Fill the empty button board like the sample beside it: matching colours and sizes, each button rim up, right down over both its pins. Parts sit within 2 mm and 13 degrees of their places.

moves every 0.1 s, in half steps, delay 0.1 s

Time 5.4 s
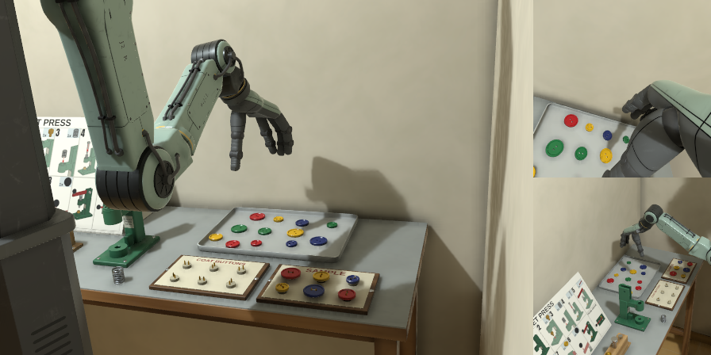C519 R491591565500600500564500577115t519487648i527625649m505626650r484626645e448568465

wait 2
B499500500
B498500500
B497500500
B496500500
B495500500
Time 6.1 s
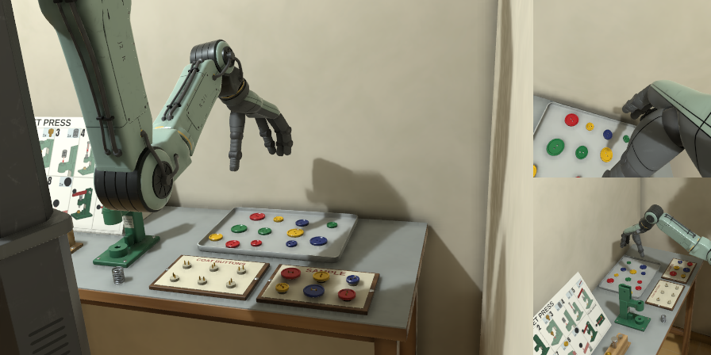C519 R490591565500600500564500577115t519487648i527625649m505626650r484626645e448568464

B494500500
B493500500
B493500500
B492500500
B491500500
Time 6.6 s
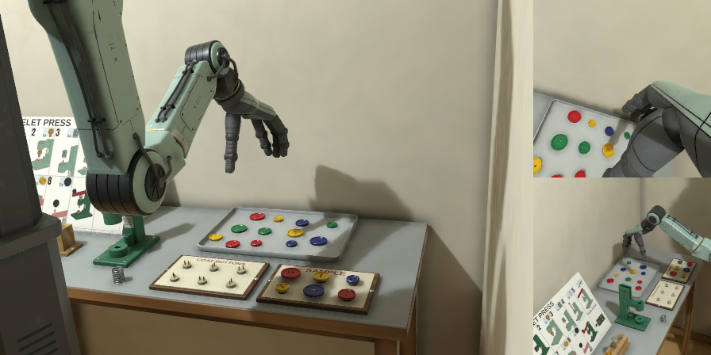C519 R488591562500600500564500577115t519487648i527625649m505626650r484626645e445568461

B491500500
B491500500
B490500500
B489500500
B489500499
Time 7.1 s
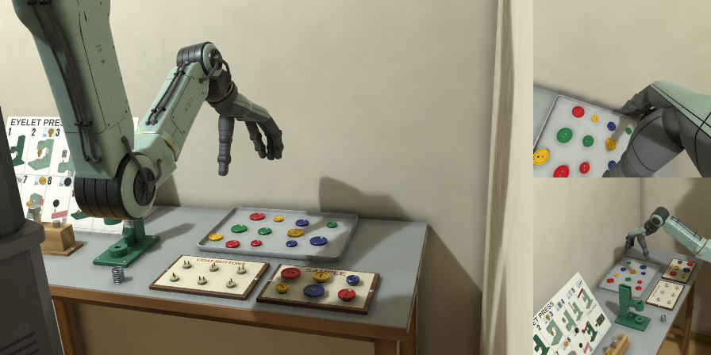C519 R485591558500600500564500577115t519487648i527625649m505626650r484626645e442568457

B490500499
B490500500
B490500500
B490500500
B490500500
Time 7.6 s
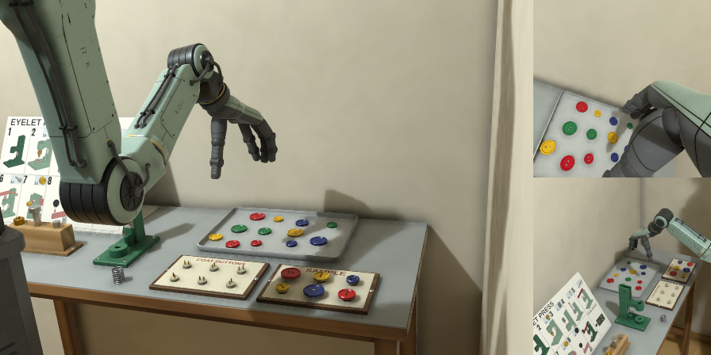C519 R481591553500600500564500577115t519487648i527625649m505626650r484626645e438568453

B490500500
B491500500
B492500500
B493500500
B493500500
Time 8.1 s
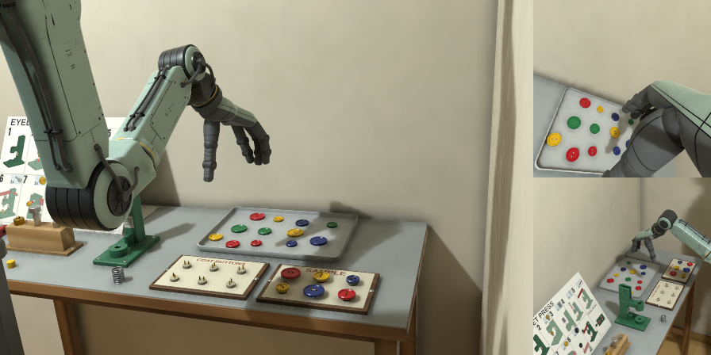C519 R478591549500600500564500577115t519487648i527625649m505626650r484626645e435568449

B494500500
B495500500
B496500500
B497500500
B498500500
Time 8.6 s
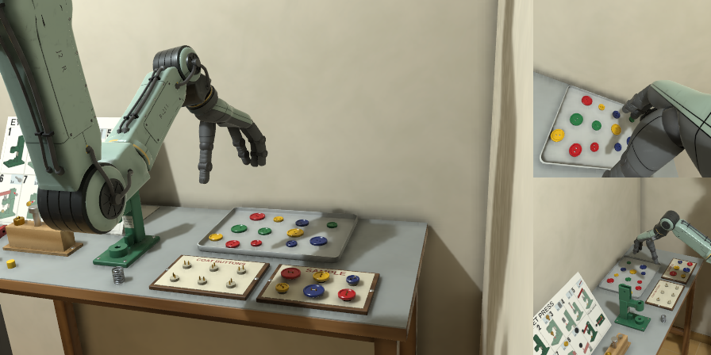C519 R476591547500600500564500577115t519487648i527625649m505626650r484626645e433568447

hold
hold
hold
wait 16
Ri498500500m500485500r500494501
Ri495500500m500453488r500468498
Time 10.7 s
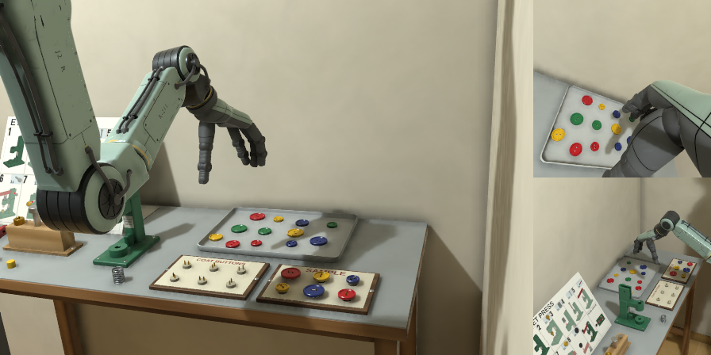C519 R476591547500600500564500577115t519487648i527625649m505626650r484626645e433568446

Ri493500499m502433460r501430472
Rm503446443r503432442
Rm503475454r506462442
Rr503490467
Rr500498491
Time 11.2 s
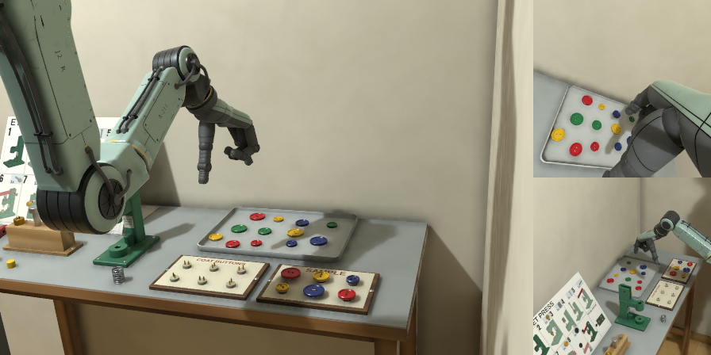C519 R476591547500600500564500576083t519487647i520625648m508553596r487549594e433568446

Rr500499494
hold
hold
R518496504500502500500t500501501i499493502
R542490509t500504501i499489502
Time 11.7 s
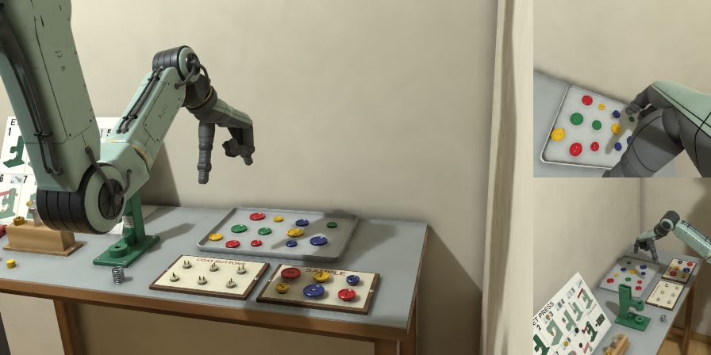C519 R476591547500600500564500577083t519487647i520625648m508553590r487548580e433568446

R570484518500504500500t500508501i500487501
R592480524502508499500t500510501i500488500
R599478526502508499500t500510501i500490500
R595478524502508499500i500490498
R575484517t500505499i500489492
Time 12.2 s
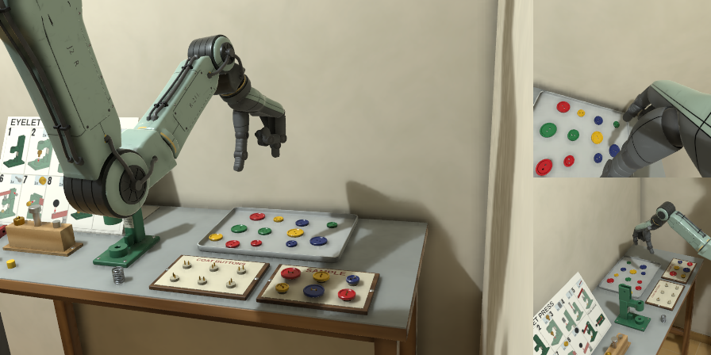C519 R496587552500600500568500573064t520497650i519607650m508553590r487548580e441565457

R551492512500504497500t500503498i501490486
R525496507t500506499i502491483
Rt500508499i503491488
R499500498t500509496i501496495
R499500498500500500500t500511489i500496499
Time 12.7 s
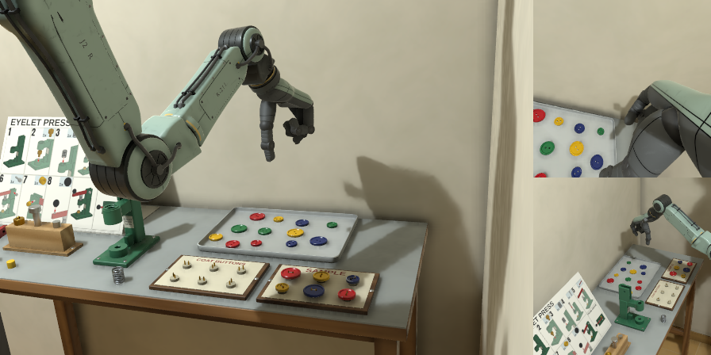C519 R508585555501600501571499571045t520507649i522589631m508553590r487548580e447562463

Rt501512482i500498500
Rt502511484
Rt501507493
Rt500503503i501494498m500500498r500501498
Rt500497501i500499500m500500499r500501500
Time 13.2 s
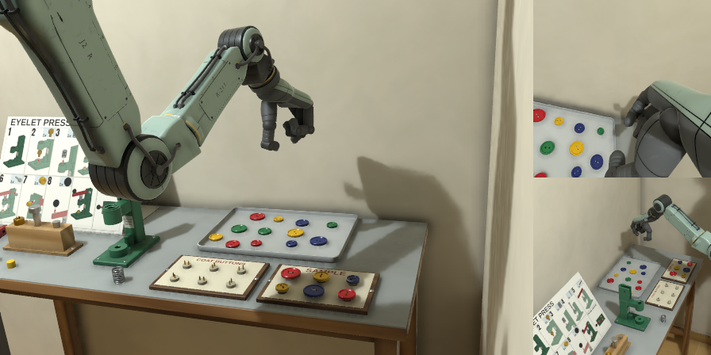C519 R508585555501600501571499571026t522524630i522586631m508553590r487548580e447562463

Rt501500497i500501500
Rt501501496m500500501r500500501
R500504500t501503497
R500512500t500503498i500497499e500512500
R500522500t500501499i500500501e500524500
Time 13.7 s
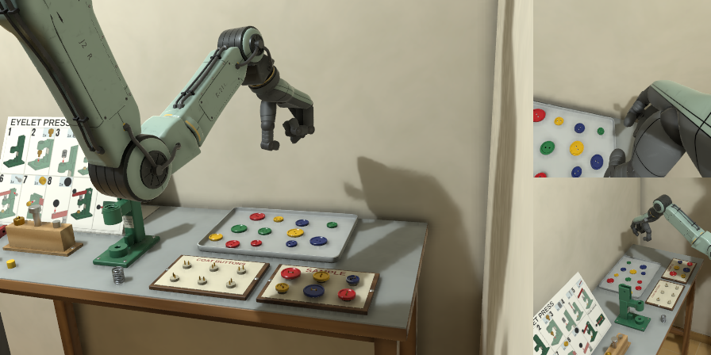C519 R508585555501600501571499571024t522526629i522585630m508553590r487549580e447562463

R500530500t500501500i500501500e500534500
R500540500t500500501e500538500
R500550500i500501500e498542497
R500550500e498542497
R500544500e499540498
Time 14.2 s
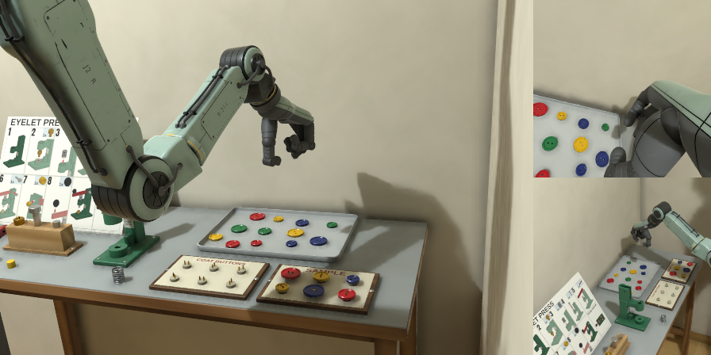C519 R508595555501600501571499571023t522527629i522586630m508553590r487549580e447572463

R500540500e500540500
R500538500e500540500
R500536500e500540500
R500538500e500540500
R500542500e500540500
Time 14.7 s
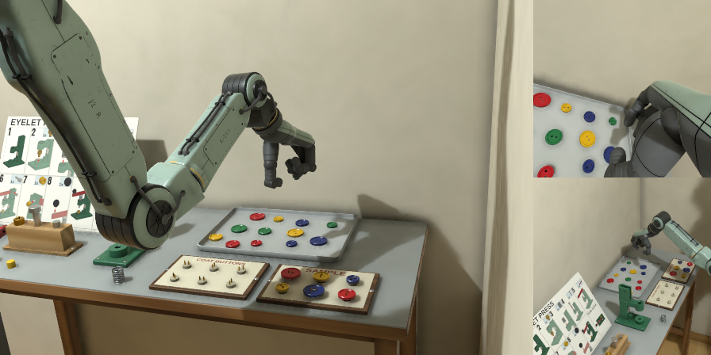C519 R508607555501600501571499571023t522527629i522586630m508553590r487549580e447583463

R500540500e500540500
R500538500e500540500
R500538500e500540500
R500540500e500540500
R500538500e500540500
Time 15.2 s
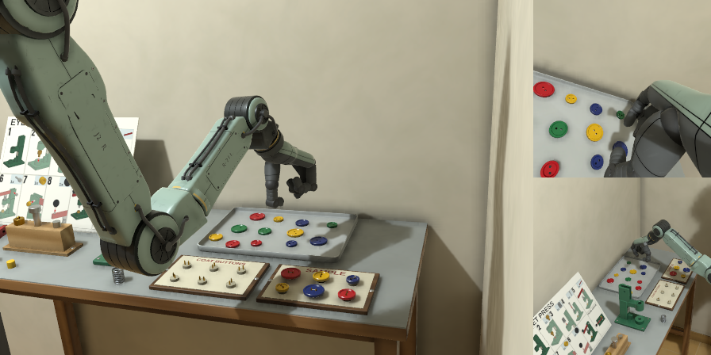C519 R508618555501600501571499571023t522527629i522586630m508553590r487549580e447594463

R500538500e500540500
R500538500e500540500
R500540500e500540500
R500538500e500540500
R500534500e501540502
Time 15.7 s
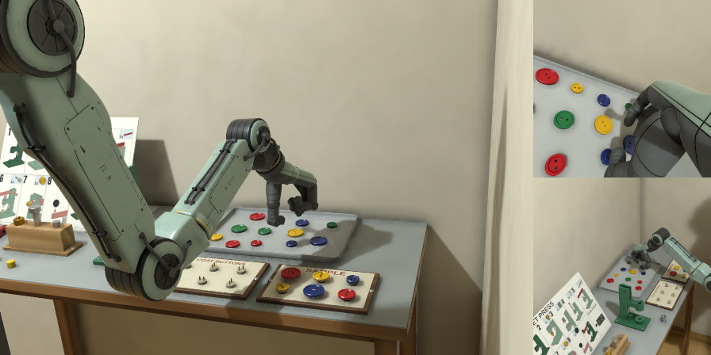C519 R508629555501600501571499571023t522527629i522586630m508553590r487549580e447605463

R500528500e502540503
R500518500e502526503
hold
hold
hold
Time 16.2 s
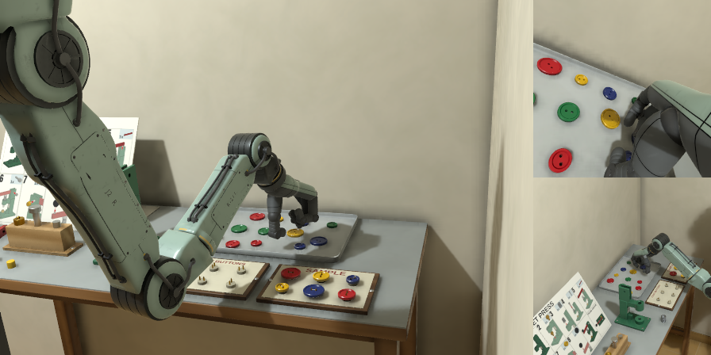C519 R508635555501600501571499571023t522527629i522586630m508553590r487549580e447613463

hold
hold
R502502496500506500500t500503500i500496500
R506502491500512500500t500503499i500497499m500500499r500500499
R511500484500518500500t500510497i501491497m500500497r500500497
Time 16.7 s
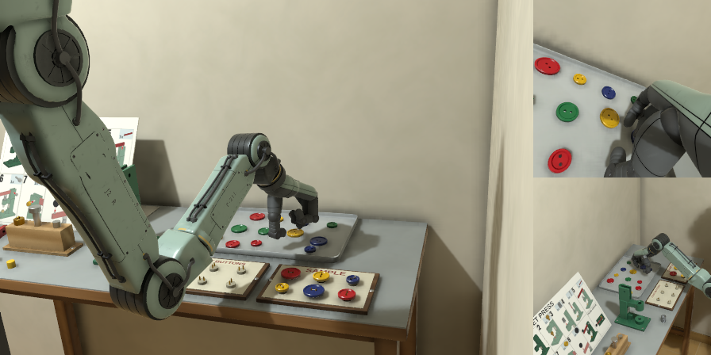C519 R508635554501600501573499569021t522528629i523584630m508553590r487549580e447613463

R514500482500526500500t500501500i500499500m499500500r500499500
R517500480500532500500t500503499i500496499m500500499r500500499
R518500477500534500500t500497502i500503502m500500502r500500502
R518500474499534498500t500498501i500502501
R519500476499534498500
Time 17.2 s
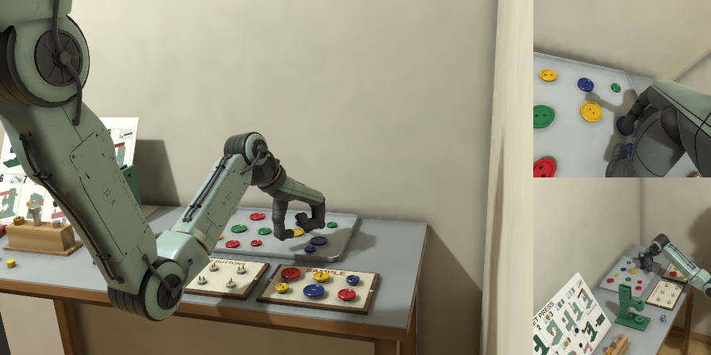C519 R513635548500600501589499546015t522532628i523580630m508553589r487549579e446613463

R518500477498532501500
R516502481498528501500
R512510486499520498500
R507516490499514498500
hold
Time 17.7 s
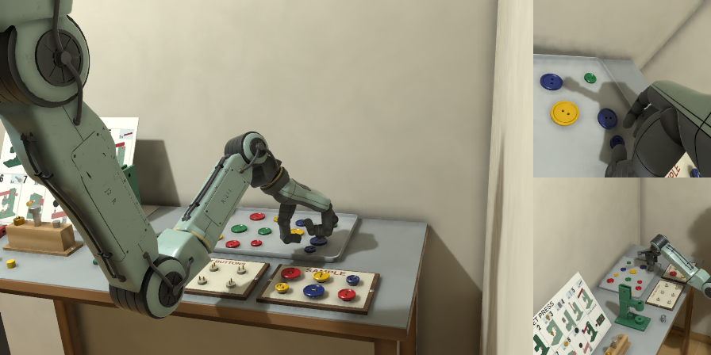C519 R517637543501600500598499522017t522531629i523582630m508553590r487549580e447613464

hold
hold
R501506502
R501510502
R500514500
R500516500
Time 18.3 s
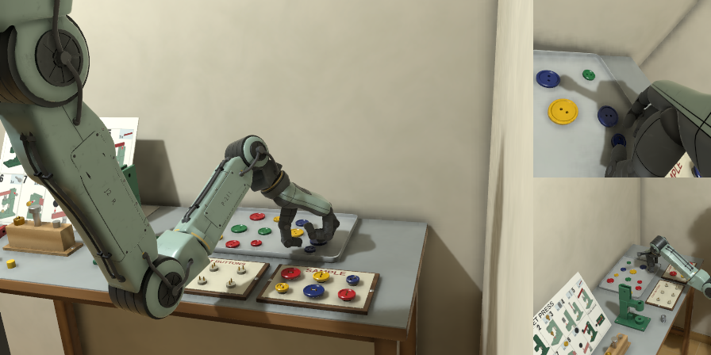C519 R517639543501600500598499520017t522531629i523582630m508553590r487549580e446613464

R500514500
R500510500
hold
R500502500
hold
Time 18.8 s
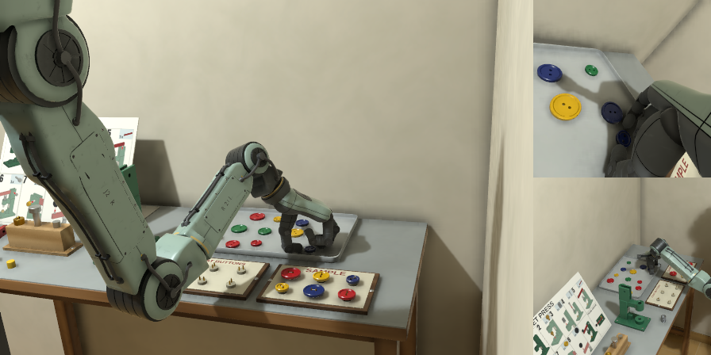C519 R517642543501600500598499520017t522531629i523582630m508553590r487549580e446613463

hold
Rt500504500i500497500
Rt500505500i500495500
hold
Ri501495500
Rt500501500i501495500
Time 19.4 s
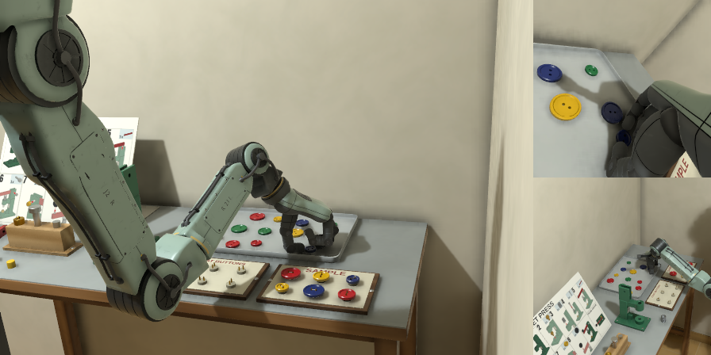C519 R517642543501600500598499520011t522535629i523578630m508553590r487549580e446613463

Ri500500501
Rt500499499i500499499m500500499r500500499
Rt500501498i500498498m500500496r500500497
R500494500r500500496
R500480500t500504499i500497499m500500496
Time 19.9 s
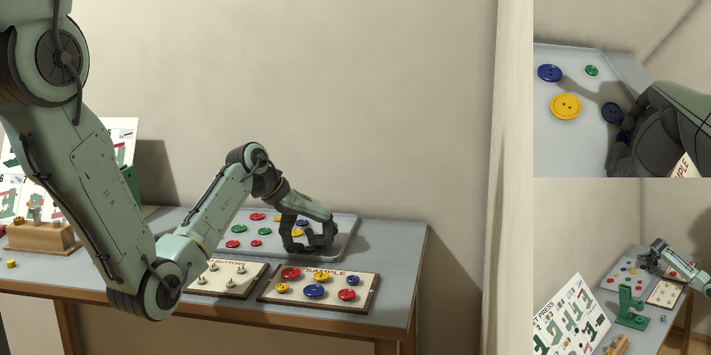C519 R517642543501600500598499520010t522535628i524575630m508553587r487549578e446613463

R495472496i501496499m500500496r500500497
R483470490500498500500t501504499m500500496r500500497
R467472479500494500500t501505498i501495498m500500496r500500497
R451476467500492500500t501506498i501494498m500500496r500500497
R439484458498492501500m500500496r500501497
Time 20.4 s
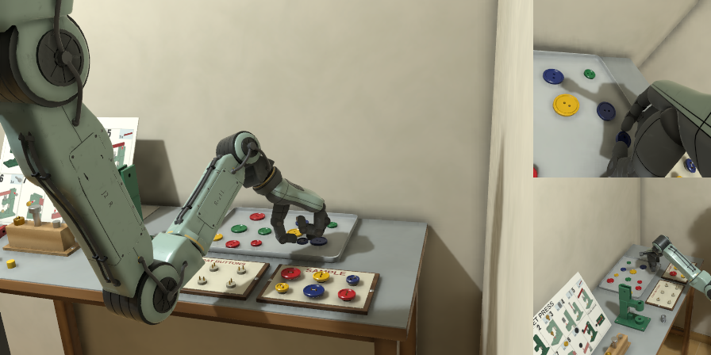C519 R512634540501600501597499523009t523536629i524575630m508553581r487549573e444614462

R431492454498490501500t501507498r500501497
R425498453500490500500t501507497m500501497r500501497
R424502452498488501500
R427504452500488503500i501493497r500501498
R433506457500490503500
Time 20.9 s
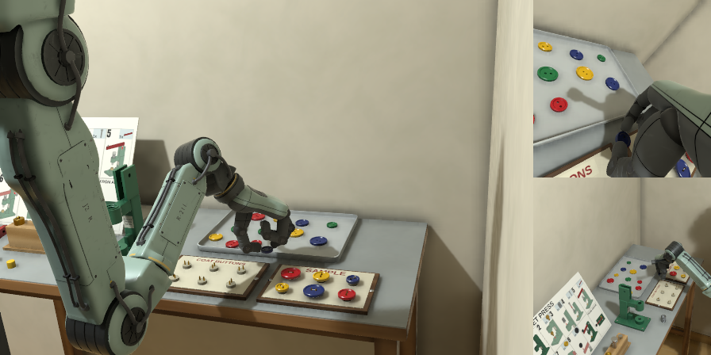C519 R492633527501600500594498533010t523536629i524575631m508554576r487550569e434618446

R447510465498492501500
R461512474498494501500r499501499
R476510485
hold
hold
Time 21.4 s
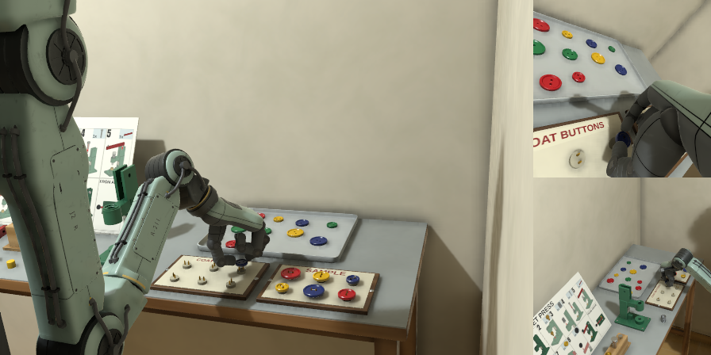C519 R481635519501600500593499538010t523536629i524575630m508554576r486551567e428619433

hold
R498502501501498502500
R498504504503496500500
R498506504
R500508503
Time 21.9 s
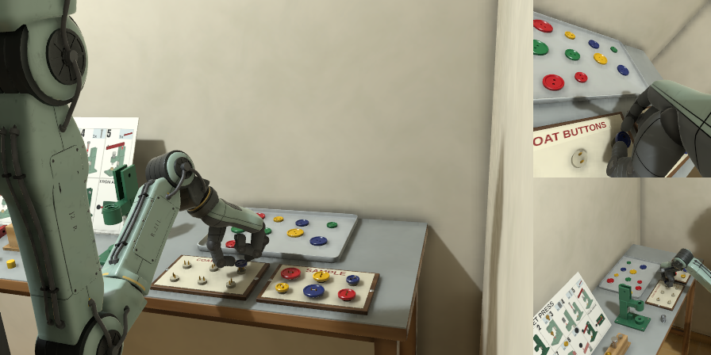C519 R481636520500600501592499539010t523536629i524575630m508554576r486552567e428619432

R500510500
R500510500
R500508500
R500506500
R500506500
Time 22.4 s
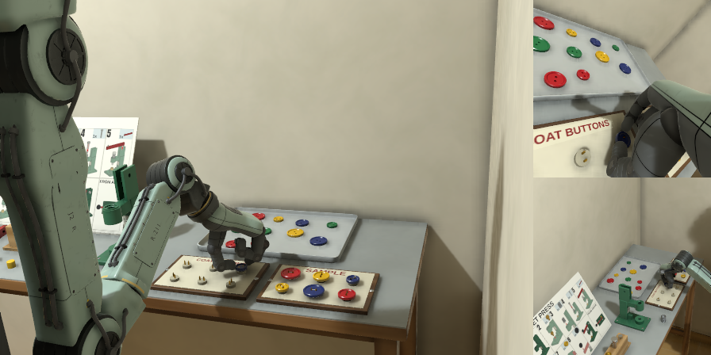C519 R481638520500600501592499539010t523536629i524575630m508554576r486552567e427619431

hold
hold
R500502500t500505498i500495498
Rt500502499i500498499
Rt500499500i500501500
R500498500
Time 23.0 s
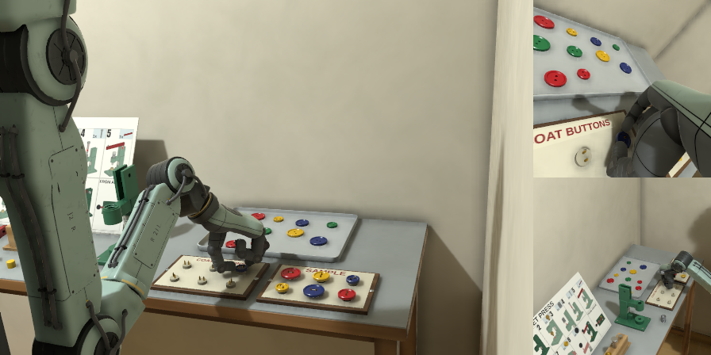C519 R481638520501600501592499539010t523536629i524575630m508554576r486552567e427619431

R500488500t500498500i500501500
R500476503t500498500i500503500m500499502r500499502
R496472515499502498500t500495500i499506500m500499507r500498506
R494474532495504496500t500492502i499509500r501497508
R491484554489508496500t500494500i499507500m500500507r501498508
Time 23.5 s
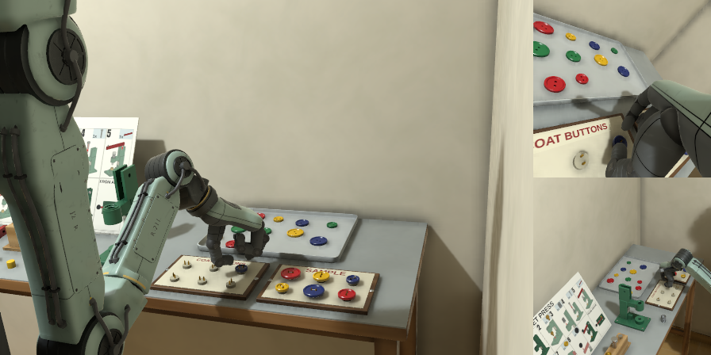C519 R480634521501600501592498539014t523532629i524578630m508553579r486550569e428619434

R488496574485510496500m500500507r501499506
R484500589482512496500r500500504
R482502596481514494500
R481510592484514495500
R485520581485512496500m500500501r500500501
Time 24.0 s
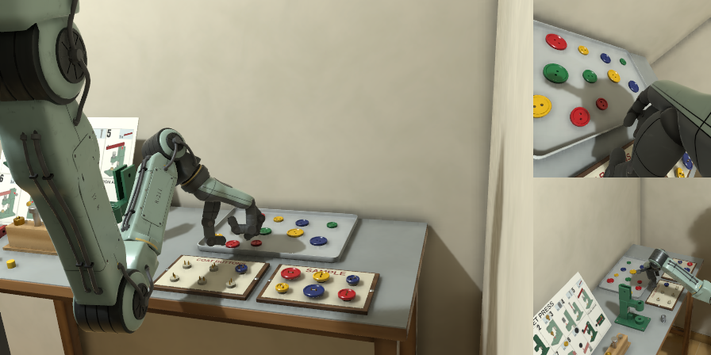C519 R477633542505599486596499529023t523527629i523585630m508553589r487548579e433615461

R490522560489508498500
R494520539494504499500
R498512517
R498502504500500500500
hold
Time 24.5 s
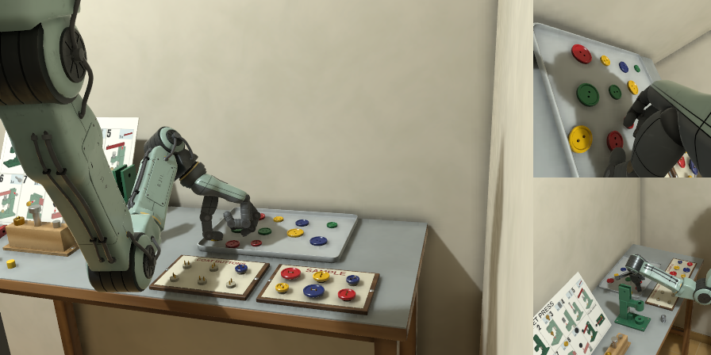C519 R474637556506597476597499522023t523527629i523585630m508553590r487548580e433609478

hold
R502506499
R502510499
R500514500
R500514500
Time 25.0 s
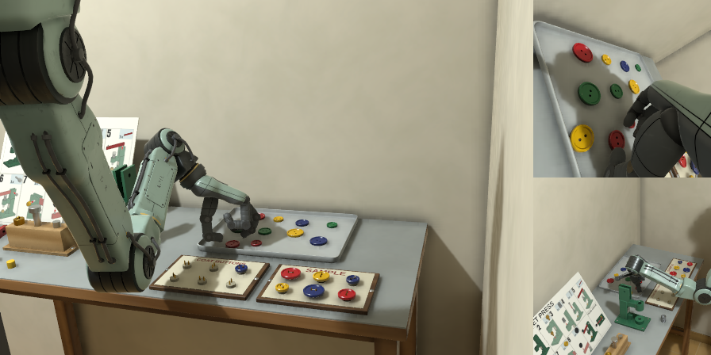C519 R474638556506597476597499522023t523527629i523585630m508553590r487548580e433609477

R500514500
R500512500
hold
hold
Rt500502500i500499500
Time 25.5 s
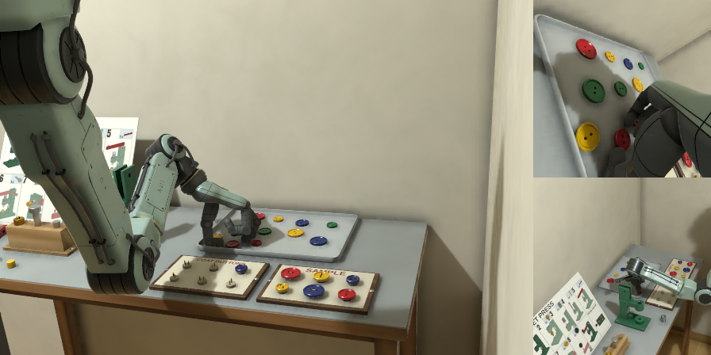C519 R474641556506597476597499522023t523527629i523585630m508553590r487548580e433610477

Rt499505500i500496500
hold
Rt500504500i501496501
Ri500496501
Ri500495501
Rt500502500i501495500
Rt500503500i501495500
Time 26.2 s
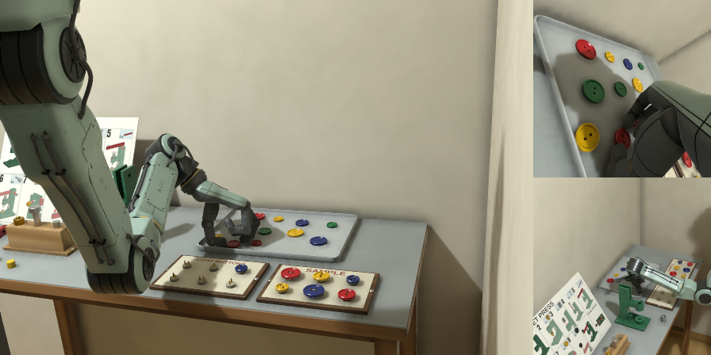C519 R474641556506597477597499522015t522532629i523581631m508553590r487548580e433610477

Rt500498500i500499500
Rt500501499i500497499m500500499r500500499
Rt500502498i500496498m500500496r500500497
Rr500500496
R499500498t500504499i501495499m500500496
R500490500i501494498m500500496r500500497
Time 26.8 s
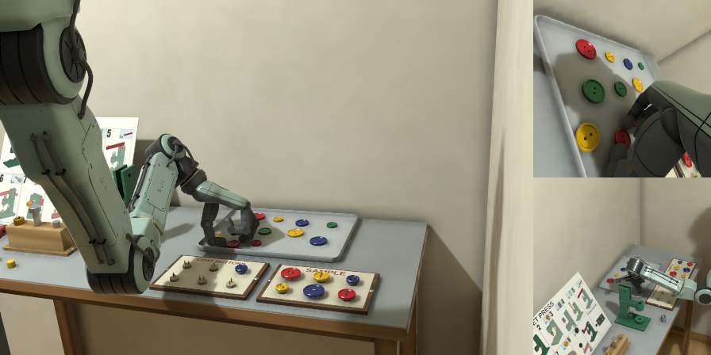C519 R474641556506597477597499522014t522533628i523579630m508553586r487548577e433610476

R499478498t500505499m500500496r500500497
R501470484500498500500t500506498i501493498m500500496r500500497
R502468466500494500500t500507497i501492497m500500496r500501497
R503472443500490500500m500500496r500501497
R503478423500486500500
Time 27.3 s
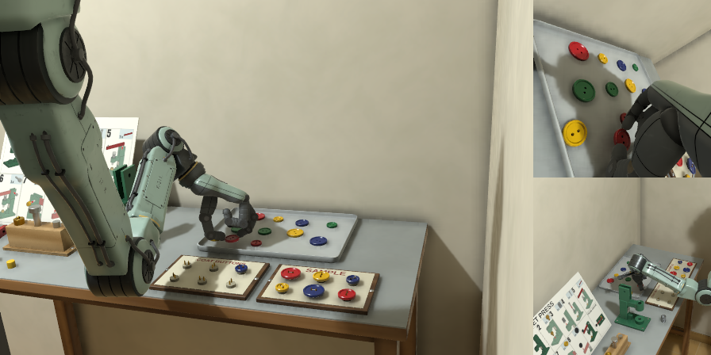C519 R474635552507597477597499525014t522533629i523578631m508553580r487549572e433611474

R504488408500484500500m500501497r500501497
R505498399499484498500
R505502396497482500500
R504502398498482501500r500502498
R504504405500484500500
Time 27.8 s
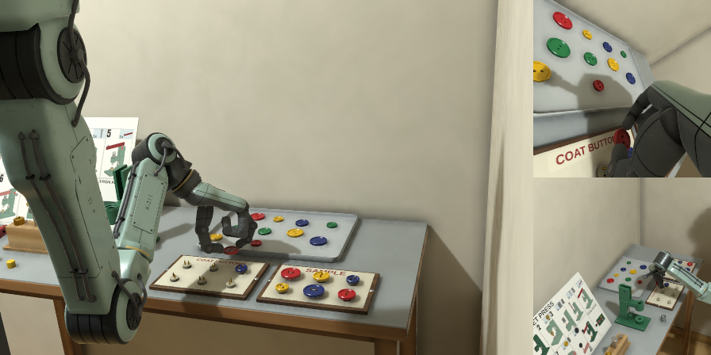C519 R475633527510597478592499540015t522533629i523578631m508554576r487550569e431618449

R502508416499486498500
R501510437497490500500
R502510459498494501500
R501508482
R501504494
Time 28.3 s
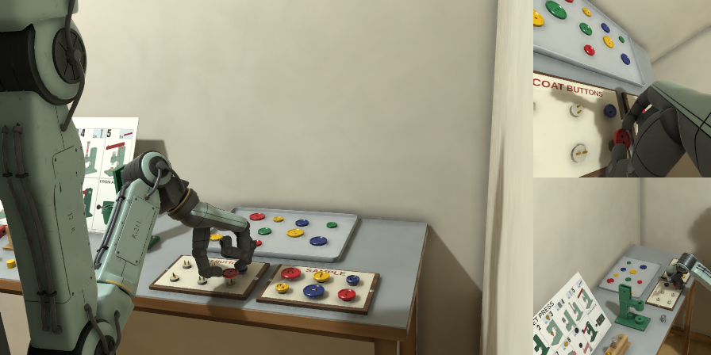C519 R476634507513597480586499550015t522533629i523578631m508554576r487552567e426619426

hold
hold
R500500500500506500500
R500502500501514502500
R500506503501514502500
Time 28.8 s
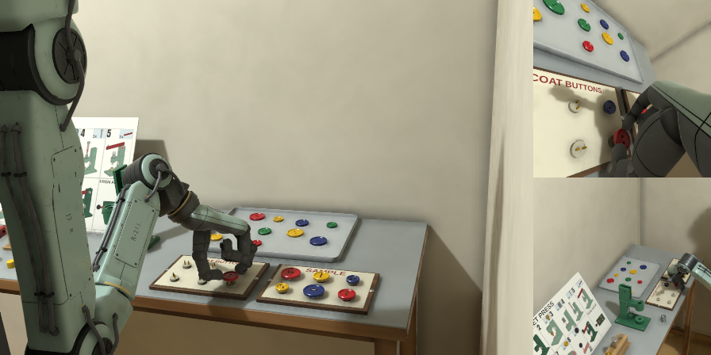C519 R476635506512597480588499547015t522533629i523578631m508554576r487552567e426619426

R500508503501508502500
R500508500
R500508497
R500508500
R500508500
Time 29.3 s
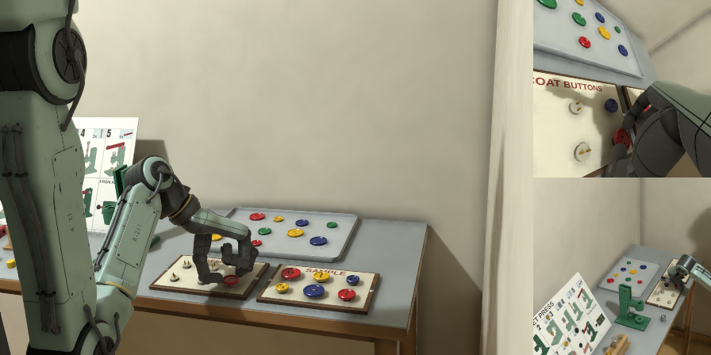C519 R476637506510597480590500543015t522533629i523578631m508554576r487552567e426619426

R500506500
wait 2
R500502500t500505498i501494498
Rt500502499i500498499
Rt500499500i500501500
R500498500
R500486500t500498500i500501500
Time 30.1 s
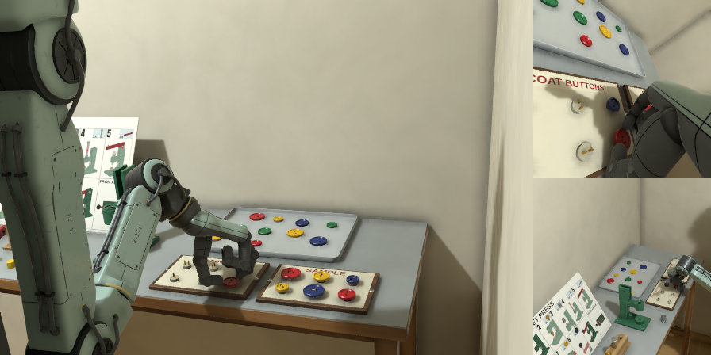C519 R476638506510597480590500543015t522533629i523579631m508554576r487552567e426619426

R501476504t500498500i500502500
R505474516502502499500t500497500i499504500m500499506r500498505
R510478530503504500500t500499500m500498509r500496508
R518488554504506502500m500498509r500497509
R523496575504508502500m500500507r500499507
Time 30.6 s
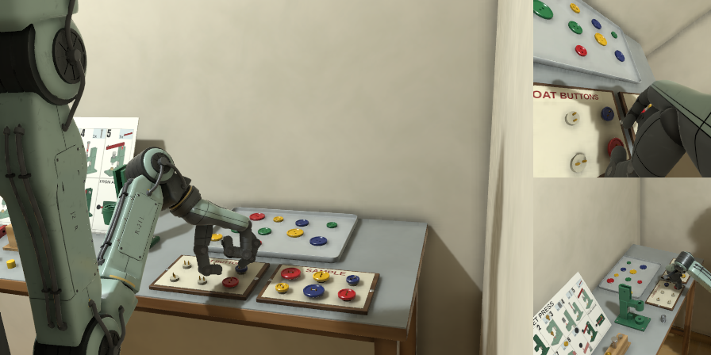C519 R477633510509598481591499541019t522529629i523583631m508552581r487550571e428619432

R528500589507510502500m500501505r500500505
R530500595510512503500
R530500597508512501500
R530498600508510501500
R530498600510510503500
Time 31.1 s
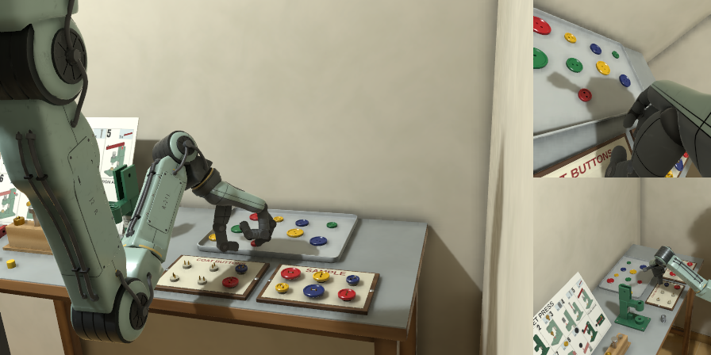C519 R485633534505599486595500532019t522530629i522583631m508553589r487548579e434617456

R530500600510512503500
R531500599510512500500
R531500599510512500500
R531500599510512500500
R531502599510510500500
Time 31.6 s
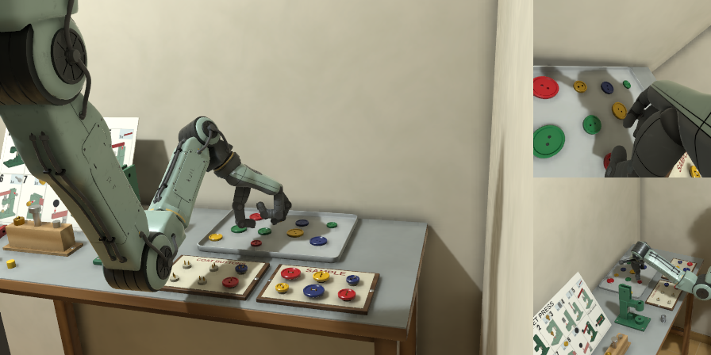C519 R493633562502600492598500521019t522530629i522583631m508553589r487548579e441608479

R528510591510510500500
R524520579510508500500
R517524560507506500500
R510522540506504501500
R504512519504502499500
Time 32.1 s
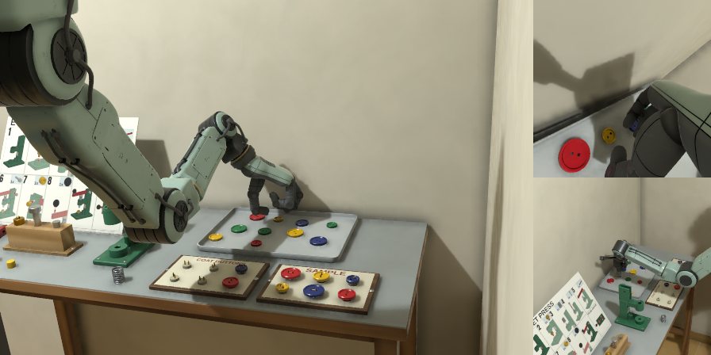C519 R500636586501600498599500512019t522530629i522583631m508553589r487548579e447595497

hold
R500502500
hold
hold
R499504498i500499499
